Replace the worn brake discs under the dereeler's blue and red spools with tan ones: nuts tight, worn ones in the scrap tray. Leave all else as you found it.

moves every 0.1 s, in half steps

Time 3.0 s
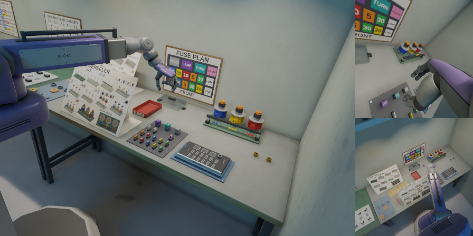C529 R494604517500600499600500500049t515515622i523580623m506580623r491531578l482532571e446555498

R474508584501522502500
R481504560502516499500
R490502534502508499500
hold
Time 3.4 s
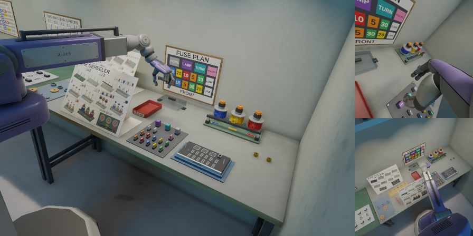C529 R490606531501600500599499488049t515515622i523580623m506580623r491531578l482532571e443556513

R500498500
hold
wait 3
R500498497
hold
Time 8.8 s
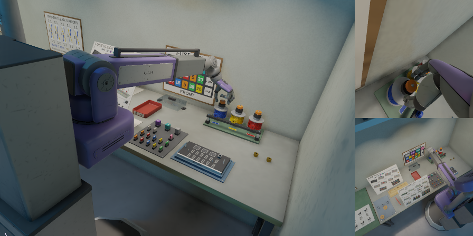C529 R575627545500600500599500485049t515515622i523580623m506580623r491531578l482532571e531574526

hold
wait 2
Rt500503500i500498500m500496500
Rt500505500i500497500m500494500
Ri500496500
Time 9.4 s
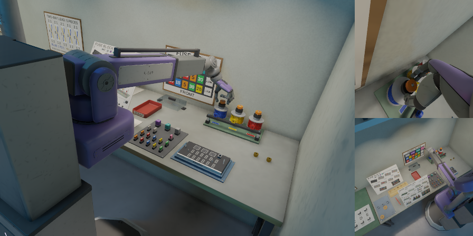C529 R575627545500600500599500485043t515518622i523578623m506576623r491531578l482532571e530574526

Ri500495500m500494500
Ri500494500m500494500
Ri500494500m500494500
Rt500504500i500494500m500494500
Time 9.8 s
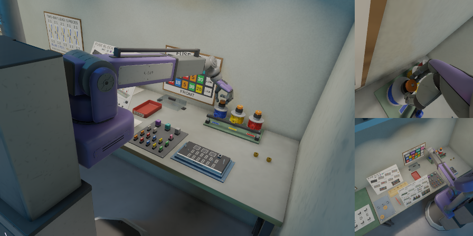C529 R575627545500600500599500485034t515520622i523571623m506569623r491531578l482532571e530574526

Rt500504500i500494500m500494500
Rt500505500i500494500m500499500
Rt500505500i500495500
Rt500505500i500499500
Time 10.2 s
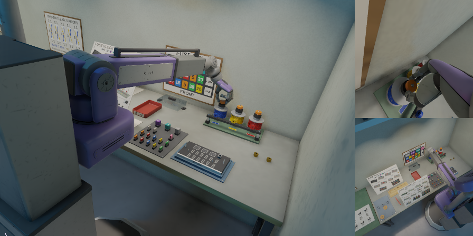C529 R575627544500600500599500485027t515526622i524567623m506568624r491531578l482532571e531574526

Rt500505500
Rt500506498i499492499m500494498r500500499
Rt502518494i498485497m500488496r500499496l501500497
Rt503529488i497479495m500482493l502499496
Rt504531486i497479494m499483493r500499496
R499498498500488500500r500499496l502500496
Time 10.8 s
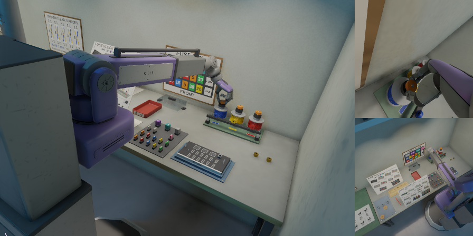C529 R575627544500600500599500484022t515527622i524565623m506565623r492530575l483531567e531574526

R497500500500466500500t504531486m499485493r500499496l502499496
R498500497500438500500t503527488i497482495m501487494r500499496
R498500497500414500500t501523491i498484496m501489495r500499496l501499496
R497500500501400502500t498525490i498481495m501488495r500499496l501500496
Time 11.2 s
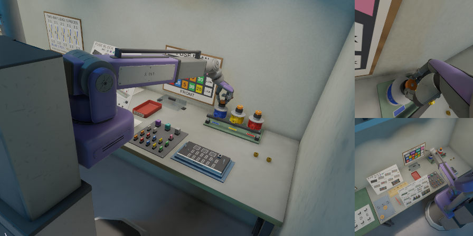C529 R575628544500600499597500526021t522529621i523566623m505564622r492529571l484530562e532574516

R497500500503394500500t494527488i498479494m500486494r500499496
R499498498504414499500t492527488i497478494m500485494r500499496l500500498
R499498498504456499500t491527488r500500496l500500498
R499498498i496481494
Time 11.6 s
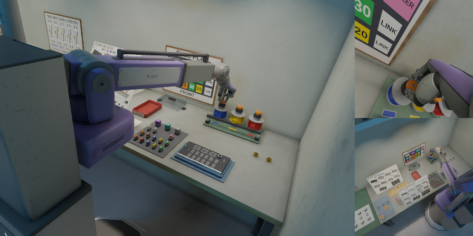C529 R575628545501600500567499574020t518529621i525562623m505565623r492528567l483530558e539575506

R499498496500498500500t497529487i496484495m500484493r500500497l500501499
hold
hold
Rt500515495i498492498m500491497
Rt501500500i501500500m500499500r500500501l500499500
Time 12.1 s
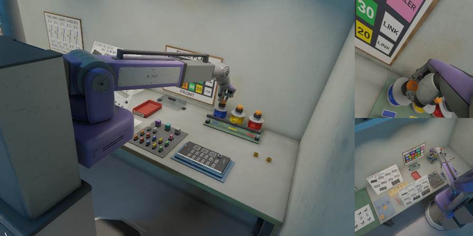C529 R574628545501600500567499575021t515528621i525563623m505566623r492528565l483531557e539575505

Rt500499500m500501500
Ri500500499
Rt499500500i499500500m500501500
Rt499499500i499501500
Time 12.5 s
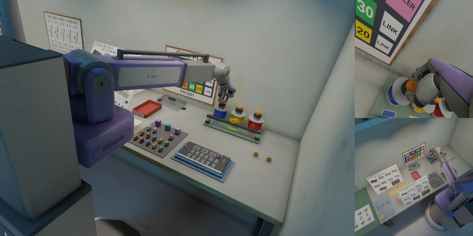C529 R575628545501600500567499575025t516526622i526566623m505568624r492528566l483530557e539575505

Rt499495500i499504500m500504500l500500501
Rt499492499i499509499m500507499r499502505l501499504
Rt499495500i499510499m501505499r500501506l500501508
Ri499506500r500500506
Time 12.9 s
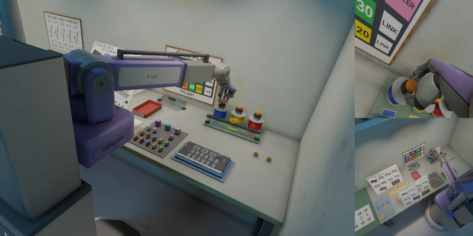C529 R575628544501600500567499574039t515520621i524575622m506574623r492529571l483530562e540575505

R499498498500524500500t500501501i499501501r500500505l499503509
R499500498500566503500
R499500498500594500500r499501502l500501505
R498498501499606498500r499501502l500501502
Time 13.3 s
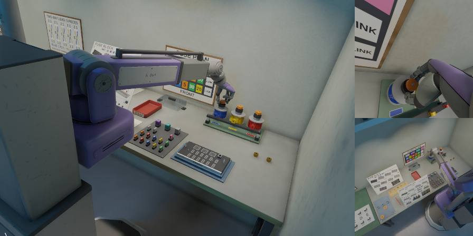C529 R575628544499600500594501533038t515521622i524574623m506574623r492530576l482532569e534575512

R490496482499584498500l500501502
R476496448499542498500r500501501
R474498459499512498500r500501501
R491498516i500497499
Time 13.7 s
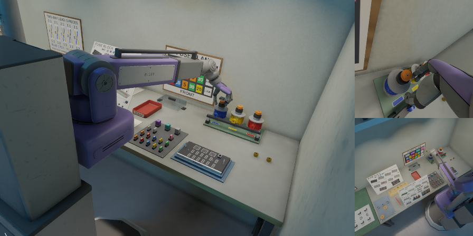C529 R571628538500600500600500505038t515521622i523575624m506574623r491531578l481533570e527575514

R498498567
R484500589l501500501
R500500566i501492500
R547498526i500497500m501490499
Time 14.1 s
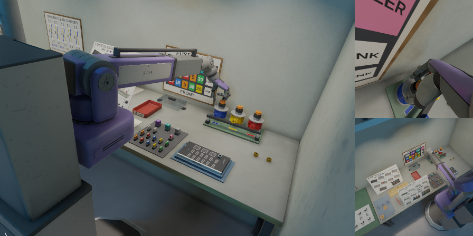C529 R572628552500600499600500505038t515521622i524573623m506576623r491531578l482533571e527575527

R563496483i500499500
R531498454i500501500m500499500
R503498442
R513498435
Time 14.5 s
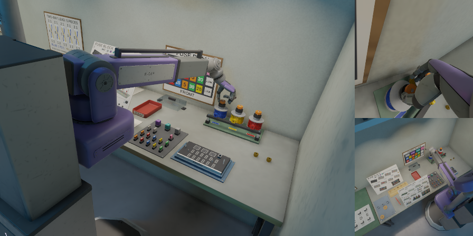C529 R578628544500600500600500505044t522514623i524573623m506573623r491531579l482533571e534575522

R499498440t491504499
R454498454t492511498
R437498493t498505499
R467498540t501501500
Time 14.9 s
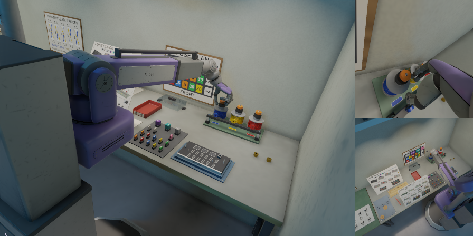C529 R571628538500600500600500505036t513522622i524574623m506574623r491531579l482533571e527575514

R494500572
R485500586
R498500567i501493500
R547498526m501491499
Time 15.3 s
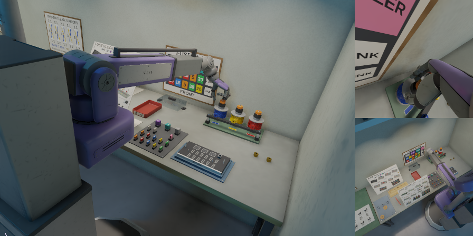C529 R572628552500600499600500505038t515521622i524574623m506575623r491531579l482533571e527575527

R563496483i500499500
R531498454i500501500m500499500
R505498441
R515498434
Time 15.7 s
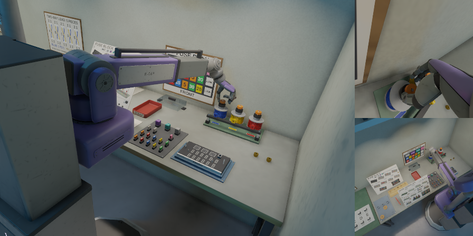C529 R578628544500600500600500505044t522514623i524574623m506573623r491531579l482533571e534575522

R499498440t491504499
R454498454t493510499
R437498493t498505499
R470498541t501501500
